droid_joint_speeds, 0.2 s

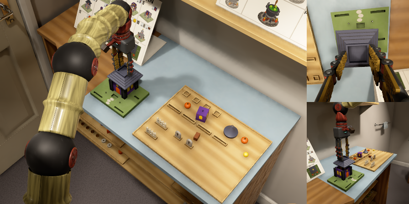R joints -5 41 17 59 0 63 31, 781 67 157, 0 0 -100, 45 89 0, 48. Torso joints 248. Base. Camera -185 -347 1305, 58 18 -80, 29 -96 0

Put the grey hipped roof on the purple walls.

[-0.06, 0.13, -0.02, -0.11, 0.00, 0.00, -0.11, 0.67, 0.000, 0.000, 0.000, 0.00]
